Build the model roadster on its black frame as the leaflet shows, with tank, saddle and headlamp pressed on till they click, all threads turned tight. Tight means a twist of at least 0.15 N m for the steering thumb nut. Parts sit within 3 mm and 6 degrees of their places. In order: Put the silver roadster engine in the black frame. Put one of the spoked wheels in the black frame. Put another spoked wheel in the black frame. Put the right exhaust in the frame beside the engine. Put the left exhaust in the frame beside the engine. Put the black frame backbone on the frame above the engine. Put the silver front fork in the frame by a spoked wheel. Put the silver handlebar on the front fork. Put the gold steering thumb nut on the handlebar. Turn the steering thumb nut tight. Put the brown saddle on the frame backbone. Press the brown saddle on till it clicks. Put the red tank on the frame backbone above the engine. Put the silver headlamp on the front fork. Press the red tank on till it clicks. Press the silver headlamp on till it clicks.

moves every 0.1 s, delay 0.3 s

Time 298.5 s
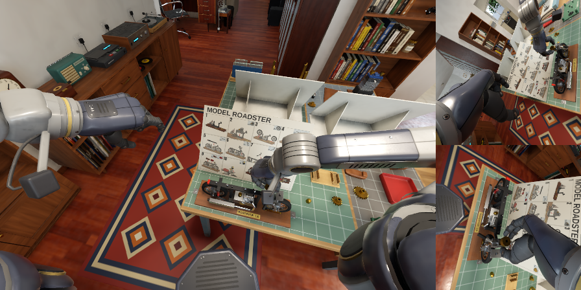C552 R540629307542590489423542549027t515526624i524568625m506568625r490543559l478542553e614547291 L458574313505593537414523454038t515489624i515417625m506456574r490460566l478461559e372559248 E495552

R501502501480458505500r500498503
R501501501480457505500l501499503
R501501502480456505500r500500502
R501502502480456505500e470515534
R501502501480456505500e463505535
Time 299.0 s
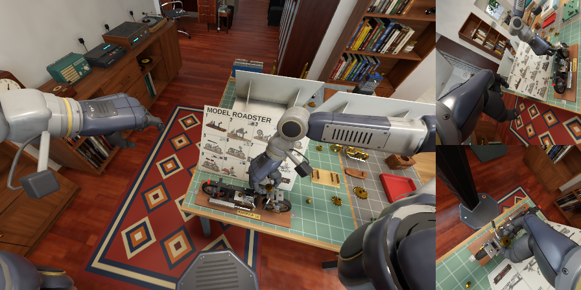C552 R540629307542590490411538475027t515526624i524568625m506568625r490540564l479539558e612554294 L458574313505593537414523454038t515489624i515417625m506456574r490460566l478461559e372559248 E495552

R501502501480456505500t500499500
R501502502482460504500e461506528
R501502502485467503500r500500501e463494524
R501502502490478502500e471488517
R501501501496491501500
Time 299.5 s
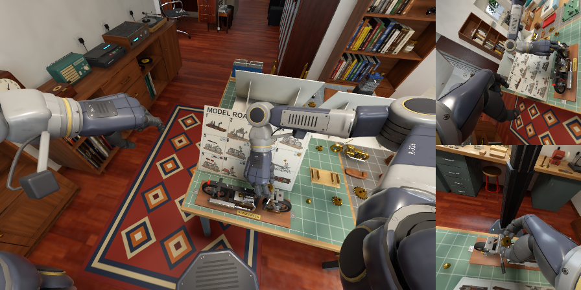C552 R540629307541591490468505406028t515525624i524568625m506568625r490540565l479539560e593563313 L458574312505593537414523454038t515489624i515417625m506456574r490460566l478461559e373559247 E495552

hold
R502502501500500500500
Rt500501500
Rt500505500i500496500m500495500
hold
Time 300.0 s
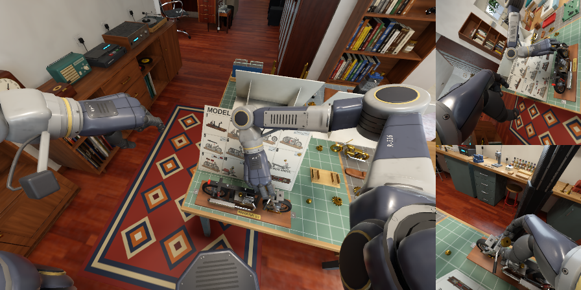C552 R540629307541590491487496401028t515525624i524568625m506568625r490540566l479539560e587560316 L458574312505593537414523454038t515489624i515417625m506456574r490460566l478461559e373559247 E495552

Rt500505500i500496500m500495500
Rt500504500i500496500m500501500
Rt500499500i500496500
Ri500495500
Rt500506498i499498499m500496499r500501499
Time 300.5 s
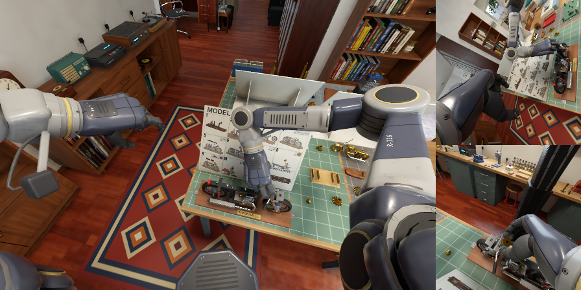C552 R540629307542590490487496401020t515529625i524564625m506565626r490540566l479539560e587560316 L458574312505593537414523454038t515489624i515417625m506456574r490460566l478461559e373559247 E495552

R501502502t501514496i498496498m500493497r500500497l500500498
Rt501513497m500493498l501500497
Rt501509498m500495499r500500497
R501502502503508500500t500511497i499494498m499494498r500500497l501501497
R501502501509520499500t501513496m499493497r500500497
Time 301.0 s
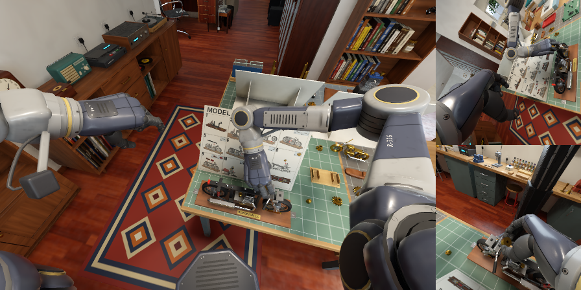C552 R540629307542590491487496401017t515531624i523562625m506564625r490540564l479539559e587560316 L458574312505593537414523454038t515489624i515417625m506456574r490460566l478461559e373559247 E495552

R501502501514530497500i499493498m500492497r500500497l500500498e523488486
R501502502517538496500t501514496r500500497l500500498e526482481
R501502502519542496500l500500498
R501502502519542496500t500514496r499501498l500501498e530478472
R501502502519542496500t501517495i499492498m499491497r499501498l500501498
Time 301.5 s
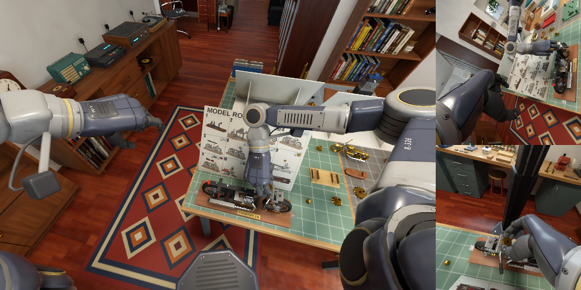C552 R540629307542590490448515416016t515532624i523562625m507564625r491540560l479540554e597556310 L458574312505593537414523454038t515489624i515417625m506456574r490460566l478461559e373559247 E495552

R501502502519543496500
R501503502519542496500t501518494i499491497m499490496r500501499l500501499e518482475
R501503502519541496500l500501499e514493480
R501502503518540496500r500502499e508495488
R501502503517538496500i498492497e500494499
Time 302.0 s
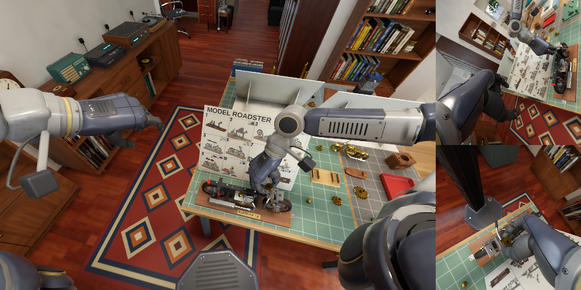C552 R540629307542590490410539481016t515532624i524561625m506564625r490541557l479541552e609547297 L458574313505593537414523454038t515489624i515417625m506456574r490460566l478461559e373559248 E495552

R501502503517536496500
R502502503517536496500
R502502503517537496500
R502502503518540496500
R502502503519542496500
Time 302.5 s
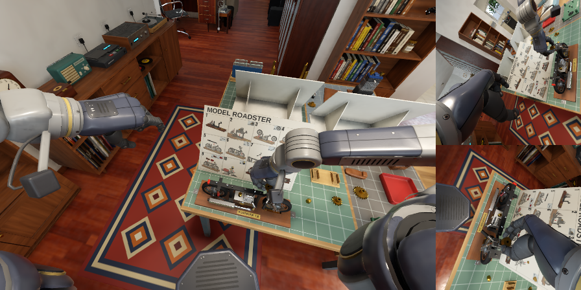C552 R540629307542590490432538562016t515532624i524561625m506564625r490542556l478542551e612546293 L458574313505593537414523454038t515489624i515417625m506456574r490460566l478461559e373559248 E495552

R502502503518538496500e446527550
R501502503515532496500e441512544
R502502503509520497500
R502501503e476499514
hold
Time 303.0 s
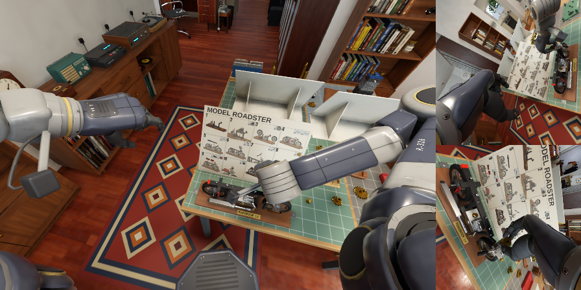C552 R540629307541591490494514599016t515532624i524561625m506564625r490543556l478542551e593556313 L458574313505593537414523454038t515489624i515417625m506456574r490460566l478461559e373559248 E495552

R502502503500500500500
hold
Rt500516495i499494498m500492497
R502502503499500500500t500507498i500497499m500496499
R502502504498498500500t500499500i500501500m500501500e490494504
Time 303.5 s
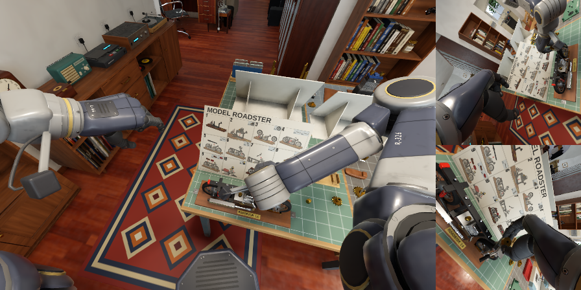C552 R540629307541591491500510599016t515532624i524561625m506564625r490543556l478542551e589555315 L458574313505593537414523454038t515489624i515417625m506456574r490460566l478461559e373559248 E495552

R502502504495492501500t500498500i500502500m500502500e497486499
R502502503492485502500t500498500i500504500m500503500
R503502502489477503500t500498500i500504500m500504500
R503502501485469504500m500502500
R502502501483465504500t499499499e536492466
R501502502483464505500e531502466
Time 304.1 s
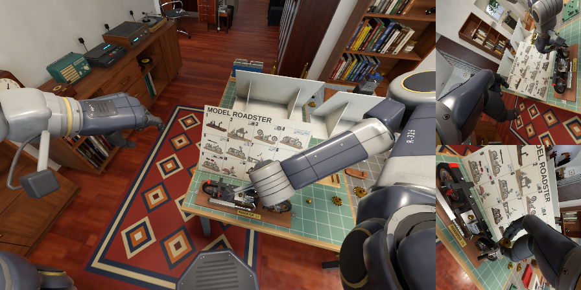C552 R540629307542590490484518597023t516527625i524564625m506566625r490543556l478542551e597548309 L458574313505593537414523454038t515489624i515417625m506456574r490460566l478461559e373559248 E495552

R500502502484464505500t499499500i500501500r500498503l500499501
R500502502484465505500i500502500r500497503l501497503e514501482
R500501502484466505500r500497503l501498505e510512489
R501501502484466505500r500500505l500500504
R502501502483463505500r500500504l500500503
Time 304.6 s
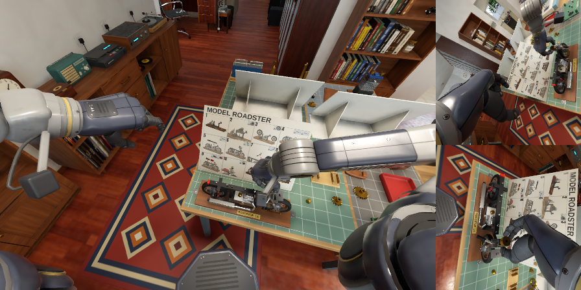C552 R540629307543590490434539564026t515526624i524566625m506568625r490542557l478542551e611546294 L458574313505593537414523454038t515489624i515417625m506456574r490460566l478461559e372559248 E495552

R502502502481459505500
R501502503480457505500r500500502l500500502
R500501502480456505500r500500502l500500502
R500501502480456505500r500500502
R501502502480456505500r500500502e467509534
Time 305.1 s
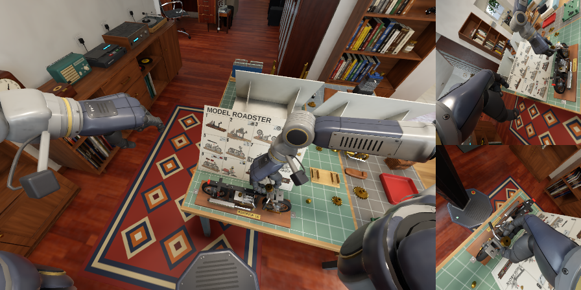C552 R540629307542590490410540484027t515525624i524568625m506568625r490540563l478539557e612556295 L458574313505593537414523454038t515489624i515417625m506456574r490460566l478461559e372559248 E495552

R502502501480456505500l501500501e462500534
R501502501481458504500
R501502502484463504500e463505525
R501502502487471503500e468492520
R502502501493485501500
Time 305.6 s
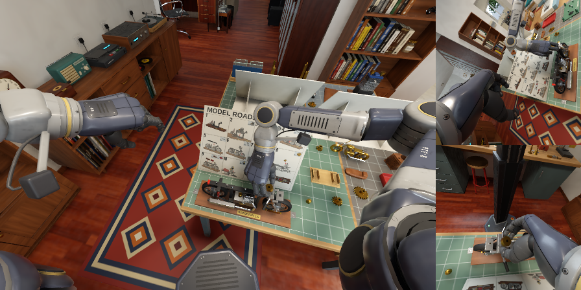C552 R540629307541591490447515416027t515525624i524568625m506568625r490540566l478539559e599562308 L458574312505593537414523454038t515489624i515417625m506456574r490460566l478461559e373559247 E495552

R502501501498496500500
hold
R501502502
Rt500505500i500497501m500495500
hold
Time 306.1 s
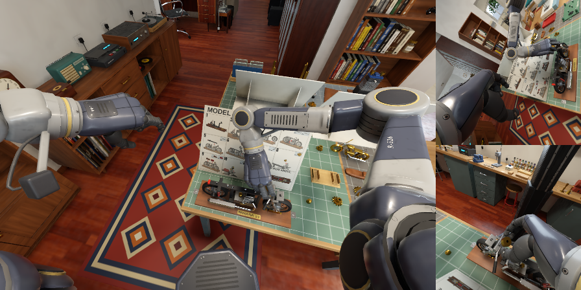C552 R541629307541591490487495401027t515525624i524568625m506568625r490540566l479539559e588561316 L458574312505593537414523454038t515489624i515417625m506456574r490460566l478461559e373559247 E495552

Rt500505500i500496500m500495500
Rt500504500i500494500m500501500
Rt500499500i500494500
Rt500504499i499498500m500496499
Rt501512497i498496498m500492498r500501498l500500498
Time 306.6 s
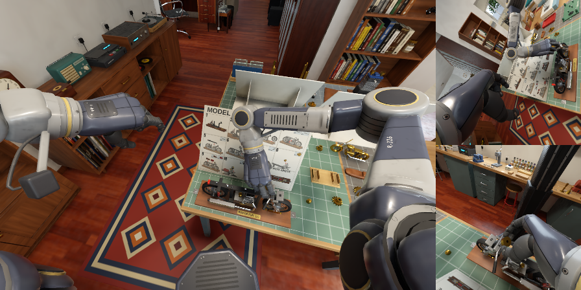C552 R540629307541591490487496401020t515530625i524565626m506564626r490540566l479539559e588562316 L458574312505593537414523454038t515489624i515417625m506456574r490460566l478461559e373559247 E495552

Rm500493498r500500497
R501502502501502500500t502513496i499494498r500500497l500500497
R500502501506513499500t502513496i499494498m500493497r500500497e507493497
R500502501511525498500r500500497l501501498
R500502501515535497500r500500497l501501498e526485483
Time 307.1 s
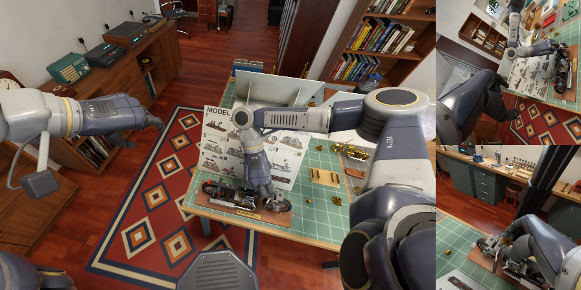C552 R540629307541591490487496401017t515531624i524563626m506564626r490540564l479540558e587562316 L458574312505593537414523454038t515489624i515417625m506456574r490460566l478461559e373559248 E495552

R501502501518540496500r500500497l500501498
R501502501519542496500e530479474
R500501502519543496500t500513496r500501497l500500498
R500502502519543496500e521471473
R501502502519542496500l500501498e516473475
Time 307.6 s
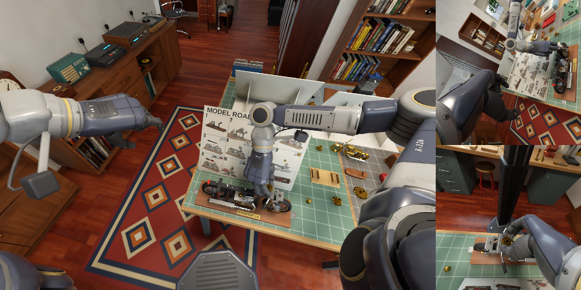C552 R540629307541591490441518421017t516532624i524563625m506563625r490540560l479541554e599557308 L458574312505593537414523454038t515489624i515417625m506456574r490460566l478461559e372559247 E495552

R501502502519541496500e514487478
R501502502519541496500t501515495i499492498m500492497r499501499l500501499e512497483
R501502502518540497500t501518494i499492497m500491496e506501491
R501502502517538497500t501519493i498491497r499501499l500500499e501514501
R500502503517538496500r500502499e493518515
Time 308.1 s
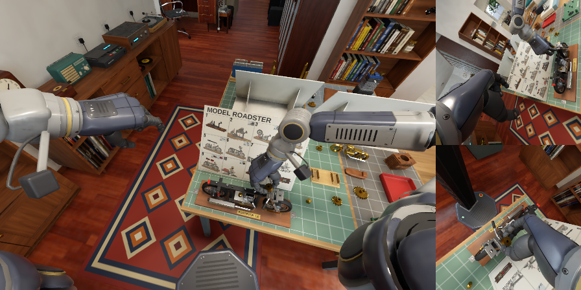C552 R540629307542590491410543506017t515532624i524563625m506563625r490541557l478542552e614547291 L458574313505593537414523454038t515489624i515417625m506456574r490460566l478461559e373559248 E495552

R501502503518539496500m499490496
R501501503518540495500
R501501503519542495500
R501501504519540495500t503518494e447525553
R502501503516534495500e441511548
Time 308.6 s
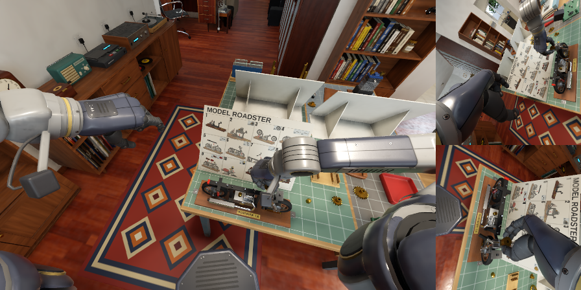C552 R540629307541591490444534576016t514532624i524562625m506563625r490543556l478542551e610555298 L458574313505593537414523454038t515489624i515417625m506456574r490460566l478461559e372559248 E495552

R502501503511524496500e448496536
R502501503506511498500
hold
hold
Rt502515495i499493498m500492497
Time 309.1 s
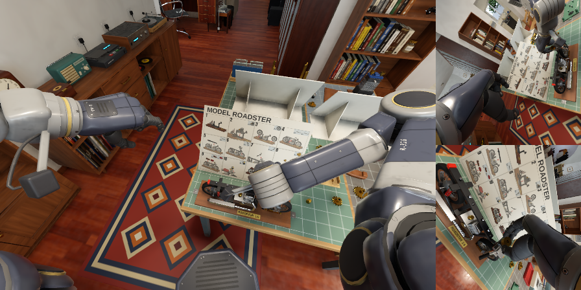C552 R540629307540591490498512599016t514532624i523562625m506563625r490543556l478542551e592559313 L458574313505593537414523454038t515489624i515417625m506456574r490460566l478461559e373559247 E495552

Rt502512496i499495498m500493497
R501502503499500499500t501509498i499496499m500495499
R502501504499499499500t500503499i500499499m500498499e487497506
R502501504498497500500t500499500i500501500m500501500e491490505
R502502503495491501500t500499500i500502500m500503500e500488499
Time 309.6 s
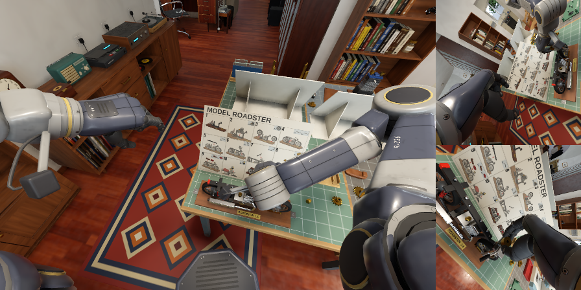C552 R540629307541591491500510599016t514532624i524562625m506563625r490543556l478542551e591559314 L458574313505593537414523454038t515489624i515417625m506456574r490460566l478461559e373559248 E495552

R502502502492483501500t500498500i500504501m500504500
R503502502486471503500i500504500m500504500
R502502502482462505500t500499499e536472465
R502502501482461505500e532479465
R502501501484464505500e525497469
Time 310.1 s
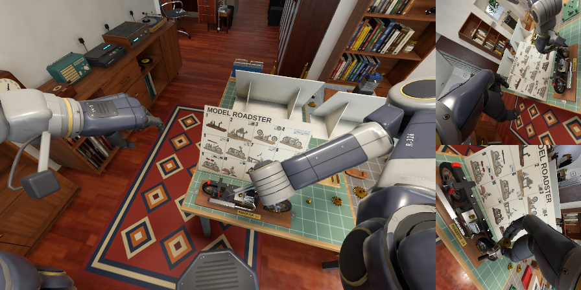C552 R540629307543590490481520596024t515527624i524565625m506566625r490543556l478542551e600550307 L458574313505593537414523454038t515489624i515417625m506456574r490460566l478461559e373559248 E495552

R501501502484465505500r500499502l500499501e522509475
R501502502483464505500t500499501r500498504l500499504
R501502502482462504500r500497505l500499503
R501501502482461504500i500501501r500499506l501499505
R501501501482460505500
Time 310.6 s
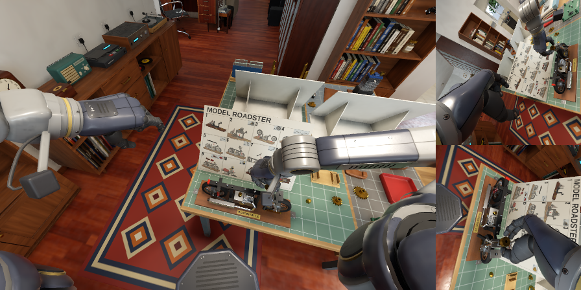C552 R540629308542590490424541550026t515527624i524567625m506568625r490543557l478541551e614548290 L458574313505593537414523454038t515489624i515417625m506456574r490460566l478461559e372559248 E495552

R502502501481458505500r500500504l500500503
R502502501480457505500m501500500l500500502
R501502501480456505500r500500502
R501501502480456505500e467511535
R501501502480456505500r500500501l501500501e462502535
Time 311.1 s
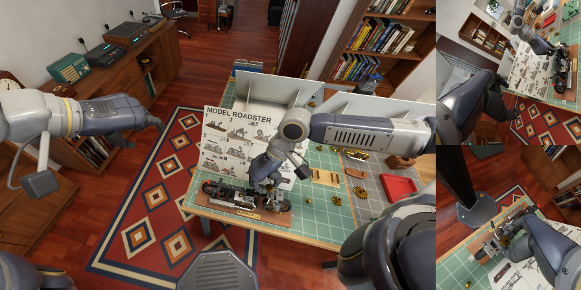C552 R540629307542590491411539478028t515526625i524568626m506568625r490541564l478540557e612555295 L458574313505593537414523454038t515489624i515417625m506456574r490460566l478461559e373559248 E495552

R501502502480457504500
R501502502483462504500e463506526
R501502501486469503500l500499501e467494521
R502502501492482502500e477488514
R501502502497494501500
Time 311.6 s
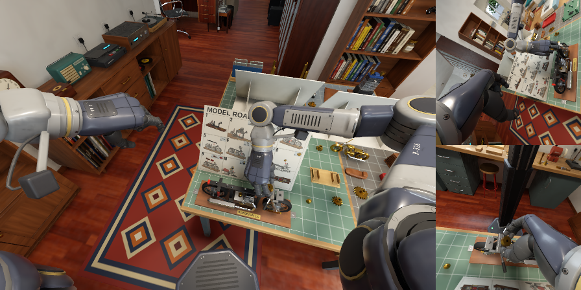C552 R540629307541591491465506406028t515526625i524568626m507568625r490540566l479540559e593563313 L458574312505593537414523454038t515489624i515417625m506456574r490460566l478461559e373559247 E495552

hold
hold
Rt500504500i500495500m500497500
Rt500506500i500493500m500495500
Ri500493500m500495500
